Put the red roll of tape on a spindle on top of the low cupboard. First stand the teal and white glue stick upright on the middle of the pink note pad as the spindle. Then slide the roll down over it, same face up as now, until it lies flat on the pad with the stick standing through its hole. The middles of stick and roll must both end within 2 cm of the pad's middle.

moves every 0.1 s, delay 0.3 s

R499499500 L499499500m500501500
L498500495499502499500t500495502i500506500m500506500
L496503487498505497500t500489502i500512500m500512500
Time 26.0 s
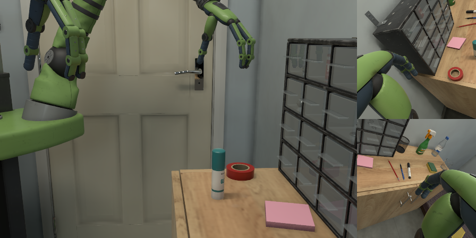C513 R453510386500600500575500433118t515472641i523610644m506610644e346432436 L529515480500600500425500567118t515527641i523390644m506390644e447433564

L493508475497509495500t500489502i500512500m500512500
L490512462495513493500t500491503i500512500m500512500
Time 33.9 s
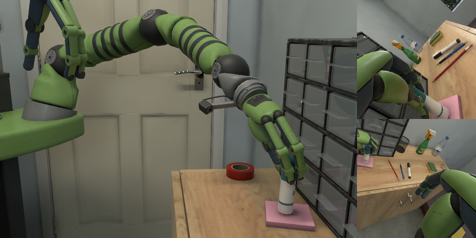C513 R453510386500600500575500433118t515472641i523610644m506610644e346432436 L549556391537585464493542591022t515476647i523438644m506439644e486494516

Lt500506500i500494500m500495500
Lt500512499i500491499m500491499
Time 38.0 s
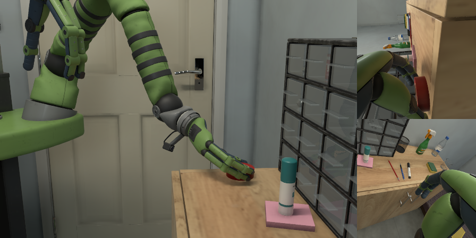C513 R453510386500600500575500433118t515472641i523610644m506610644e346432436 L539571439586549485509513599084t515509644i523409644m507410644e456463501

Lt501492502i499507499m500503499
Lt501484503i499511498m499504499
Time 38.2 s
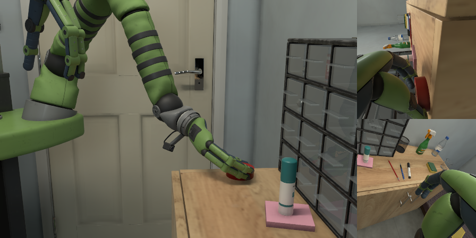C513 R453510386500600500575500433118t515472641i523610644m506610644e346432436 L539571439586549485509513599070t515502645i523416644m507417644e456463501

Lt501483503i499512498m499505499
Lt500484502i499515498m500505499
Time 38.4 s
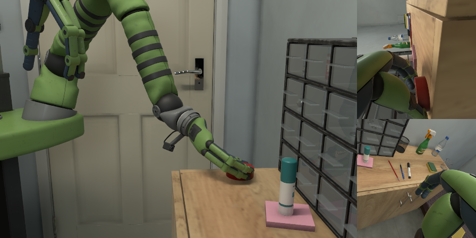C513 R453510386500600500575500433118t515472641i523610644m506610644e346432436 L539571439586549485509513599070t515502645i523416644m507418644e456463501

Lt501487502
Lt501490501i499514498
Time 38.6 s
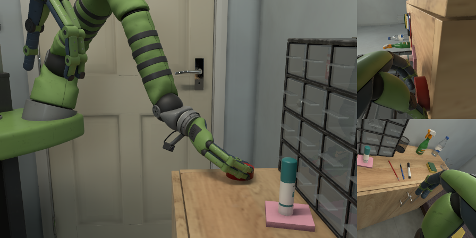C513 R453510386500600500575500433118t515472641i523610644m506610644e346432436 L539571439586549485509513599066t515499646i523416644m506420643e456463501

Lt502492501i499512499m500500501
Lt501494501i499511499
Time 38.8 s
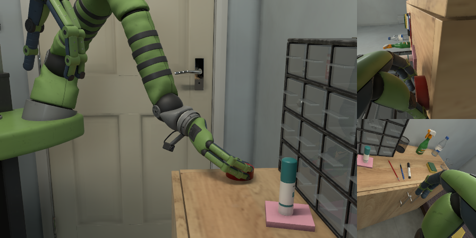C513 R453510386500600500575500433118t515472641i523610644m506610644e346432436 L539571439586549485509513599062t514496646i523415644m506423642e456463501

L499498501t501496501i499510499m500499501
L499489500t501497500i499509499
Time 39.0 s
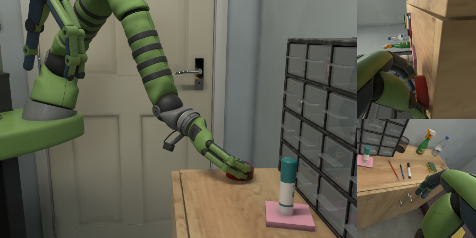C513 R453510386500600500575500433118t515472641i523610644m506610644e346432436 L539571439586548485509513599061t514496646i523415644m506424642e456463501

L500478497500500499500m500498500
L503463487i499510499
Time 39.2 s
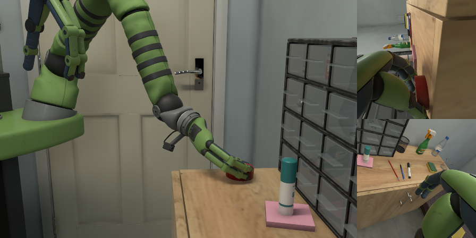C513 R453510386500600500575500433118t515472641i523610644m506610644e346432436 L539571439586548485509514599062t515497646i523415644m506424643e456463501

L505455475500499500500
L508454460500498500500i499508499
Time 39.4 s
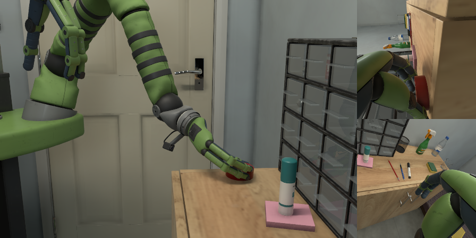C513 R453510386500600500575500433118t515472641i523610644m506610644e346432436 L539571439586549485509513599063t515498646i523415644m506423643e456463502

L511458449500497500500
L512466442500496500500
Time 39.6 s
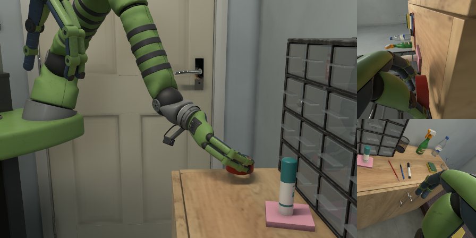C513 R453510386500600500575500433118t515472641i523610644m506610644e346432436 L539566437587548485510513599065t515499645i523416644m506422643e454460503

L513470439
L513472439499497500500
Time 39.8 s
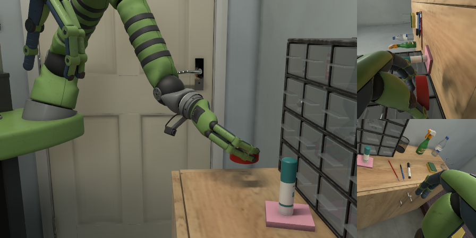C513 R453510386500600500575500433118t515472641i523610644m506610644e346432436 L541557431587548486509513599065t515499645i523416644m506422643e451457504

L513473439499497500500
L512476445499497499500
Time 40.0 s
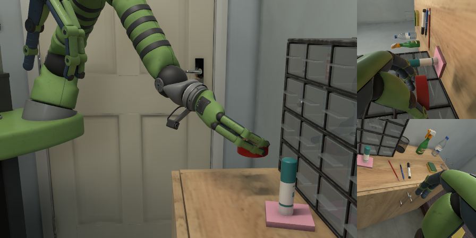C513 R453510386500600500575500433118t515472641i523610644m506610644e346432436 L543551421587548488506513599065t515499645i523416644m506422643e448458500

L509481454500498499500
L506490470
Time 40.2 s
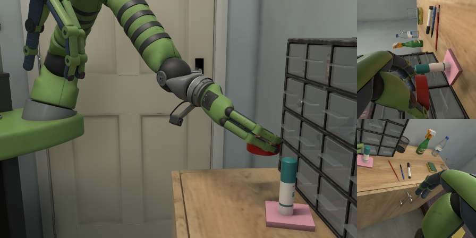C513 R453510386500600500575500433118t515472641i523610644m506610644e346432436 L546546411587548490504513599065t515499645i523416644m506422643e446462495

L503498482
L501502493
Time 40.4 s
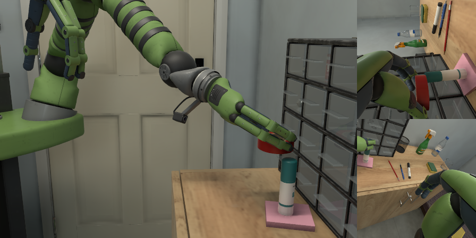C513 R453510386500600500575500433118t515472641i523610644m506610644e346432436 L548543403587549491503513599065t515499645i523416644m506422643e444467489

hold
L500500501499500500500
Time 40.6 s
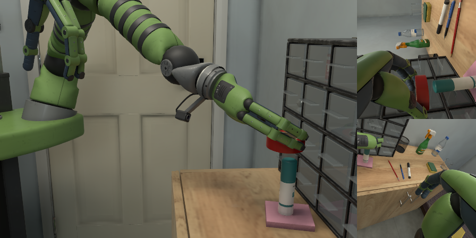C513 R453510386500600500575500433118t515472641i523610644m506610644e346432436 L550540395587548492501513599065t515499645i523416644m506422643e442472484

Lt500496501
hold
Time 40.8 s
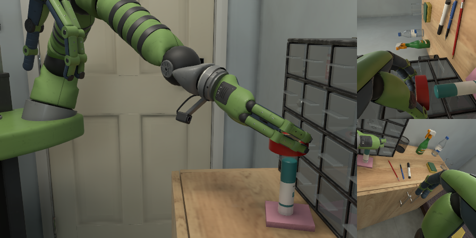C513 R453510386500600500575500433118t515472641i523610644m506610644e346432436 L550541392587548492501513599065t515499645i523416644m506422643e442474483

hold
L499498501
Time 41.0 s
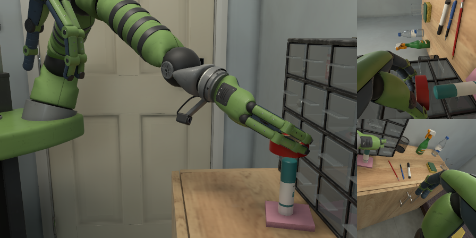C513 R453510386500600500575500433118t515472641i523610644m506610644e346432436 L550541391587548492501513599065t515499645i523416644m506422643e442474483

Lt500494501i500509499
L500497502t500493501m500501500
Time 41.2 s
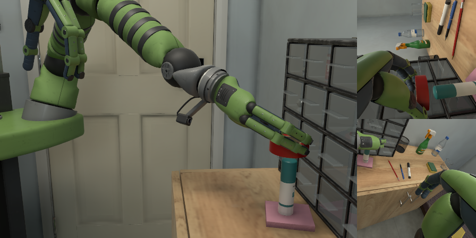C513 R453510386500600500575500433118t515472641i523610644m506610644e346432436 L550541391587548492501514599066t515500645i523416644m506422643e443474483

Li500510499
Li499509499
hold
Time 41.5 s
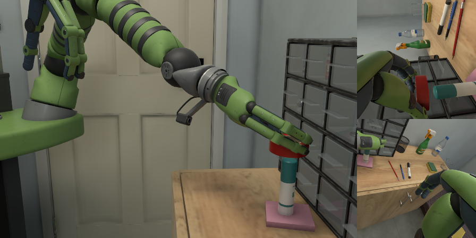C513 R453510386500600500575500433118t515472641i523610644m506610644e346432436 L550541391587548492501514599065t515499645i523416644m506422643e443474483

Lt501495501i499508499
Lt501496501
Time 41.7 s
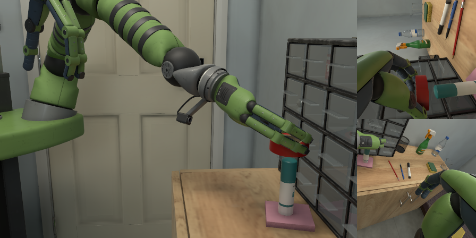C513 R453510386500600500575500433118t515472641i523610644m506610644e346432436 L550540392587548492501514599065t514499645i524416644m506422643e443474483

L500502501499500500500t501497501i499507500
L501508502497500500500m500499501
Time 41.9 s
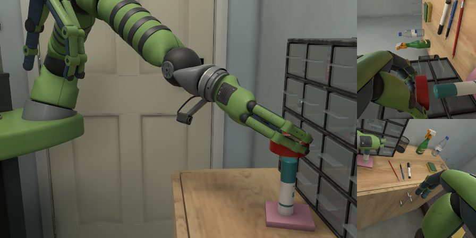C513 R453510386500600500575500433118t515472641i523610644m506610644e346432436 L550540392587548492501514599065t514499645i524416644m506423643e443474483

L502514503t500496501i499508499m500499500
L501518503t500494501i499508499
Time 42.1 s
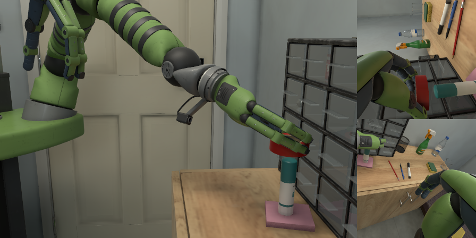C513 R453510386500600500575500433118t515472641i523610644m506610644e346432436 L550540392587548492501514599065t515499645i524416644m506423643e443474483

L500521502t500493501i499509498m500501499
L499526501i499509499m500501500
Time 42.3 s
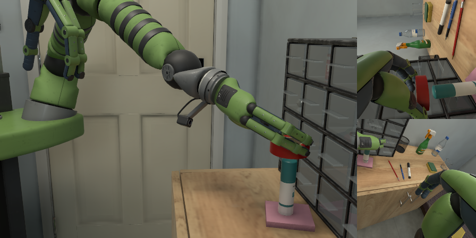C513 R453510386500600500575500433118t515472641i523610644m506610644e346432436 L551541392587548492501515599065t515500645i523416644m506422643e443474483

L499531501499500500500
L500536501i500508499
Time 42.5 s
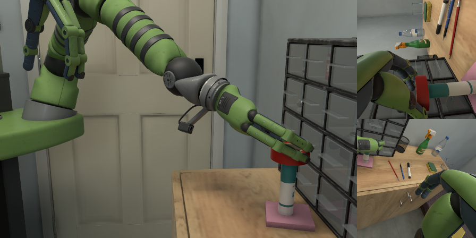C513 R453510386500600500575500433118t515472641i523610644m506610644e346432436 L551545392587548491501516599065t515500645i523417644m506422643e444475483

L500538501t501494501
L500537501t501495501
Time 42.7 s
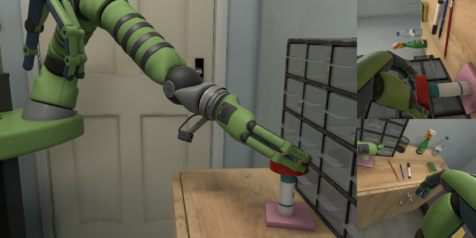C513 R453510386500600500575500433118t515472641i523610644m506610644e346432436 L551550392587548491501516599065t514499645i523416644m506422643e445478482

L499531501t501496501i499507499m500499500
L499523501t501497501
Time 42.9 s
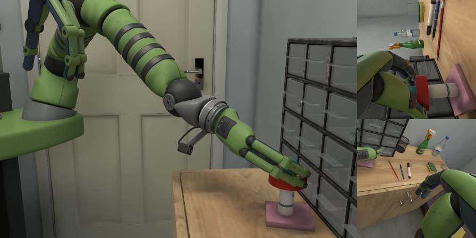C513 R453510386500600500575500433118t515472641i523610644m506610644e346432436 L551557392587548491501517599065t514499645i523416644m506423643e446481481

L499514501
L499507501t500496501i499508499
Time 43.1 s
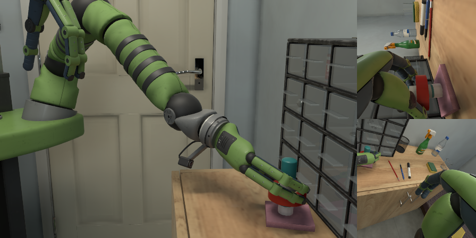C513 R453510386500600500575500433118t515472641i523610644m506610644e346432436 L551563392587548491501517599065t515499645i524416644m506423643e447485479

Lt500493501i499509499m500501500
Lt500491502i499510499
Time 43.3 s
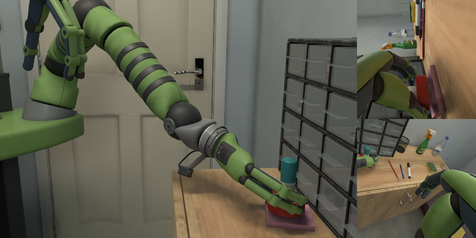C513 R453510386500600500575500433118t515472641i523610644m506610644e346432436 L551567392587548491501517599066t515500645i523416644m506422643e448488478

hold
Lt501492501i499509499
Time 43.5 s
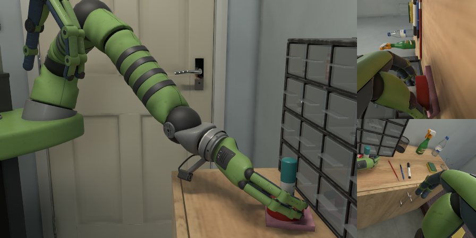C513 R453510386500600500575500433118t515472641i523610644m506610644e346432436 L551569392587548491501517599066t515500645i523417644m506422643e448490478

Lt501495501
hold
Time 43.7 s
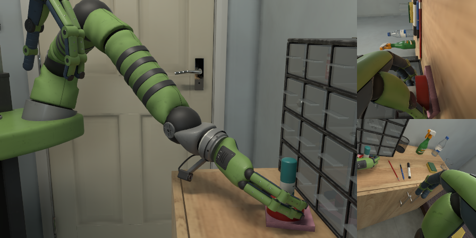C513 R453510386500600500575500433118t515472641i523610644m506610644e346432436 L551569392587548491501517599064t515499646i523416644m506423643e448490478

L500500501t500495501i500508499
Lt500496500
hold
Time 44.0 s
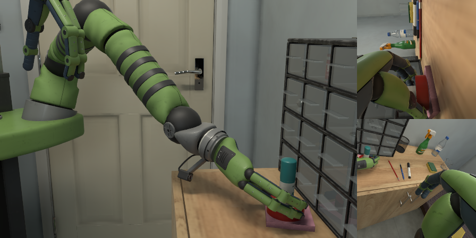C513 R453510386500600500575500433118t515472641i523610644m506610644e346432436 L551569392587548491501517599064t515499645i523416644m506423643e448490478

Li499509499
Li499508499
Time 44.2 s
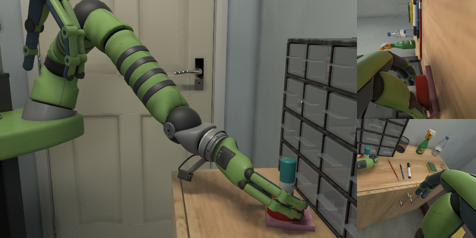C513 R453510386500600500575500433118t515472641i523610644m506610644e346432436 L551569392587548490501517599064t515499646i523416644m506423643e448490478

Li499507499m500499500
Lt500497501i500505500
Lt500499500i500502500m500499500
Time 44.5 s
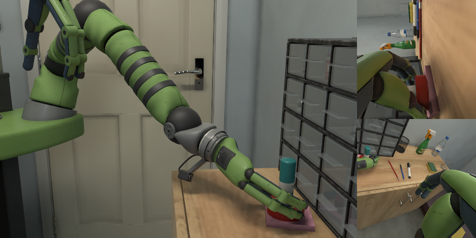C513 R453510386500600500575500433118t515472641i523610644m506610644e346432436 L551569392587548490501517598065t515499645i523416644m506423643e448490478

Lt500501500i501500500
Lt500501500i500499500m500499500
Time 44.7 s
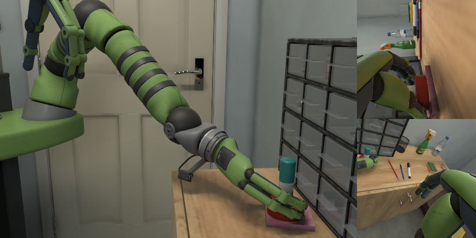C513 R453510386500600500575500433118t515472641i523610644m506610644e346432436 L551569392587548490501517598065t515499645i523416644m506423643e448490478

Lt500502500i500498500m500498500
Lt500502499i500498500m500497500
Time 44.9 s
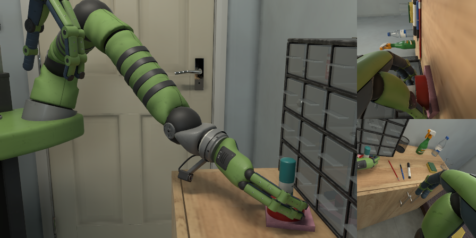C513 R453510386500600500575500433118t515472641i523610644m506610644e346432436 L551569392587548490501517598066t515500645i523415644m506422643e448490478

Lt500504499i500496500m500496500
Li500497500
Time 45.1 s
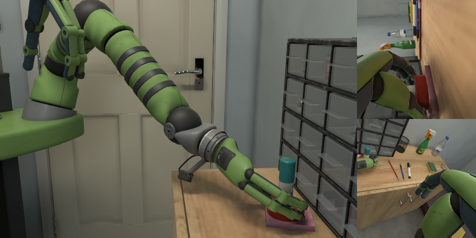C513 R453510386500600500575500433118t515472641i523610644m506610644e346432436 L551569392587548490501517598068t514501645i523414644m506422643e448490478

Li500500499m500495500
Li500503500
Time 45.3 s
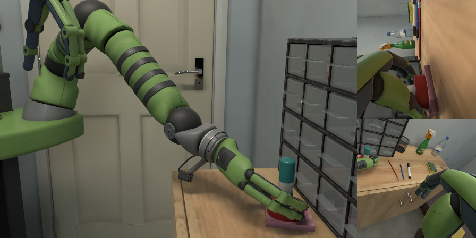C513 R453510386500600500575500433118t515472641i523610644m506610644e346432436 L551569392587548491501517599071t514502644i523413644m506419643e448490478

L499497501t501503500i500500499m500494501
L498490501t501507499i500494500m500492500
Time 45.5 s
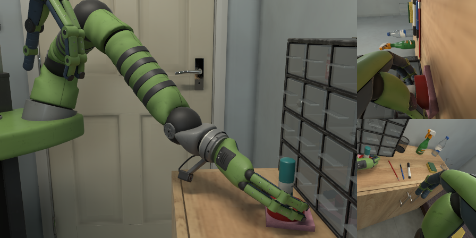C513 R453510386500600500575500433118t515472641i523610644m506610644e346432436 L551569392587548491501517599075t514504644i523411644m506417643e448490478

L496480500i500494500m500493500
L487471498
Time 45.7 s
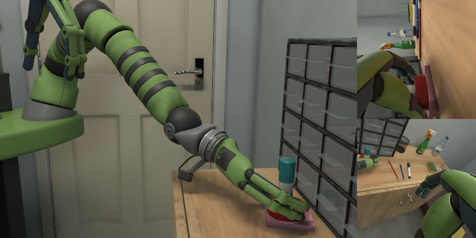C513 R453510386500600500575500433118t515472641i523610644m506610644e346432436 L551569392587548491501517599076t514505644i523413644m506414643e448490478

L475467495
L461467492
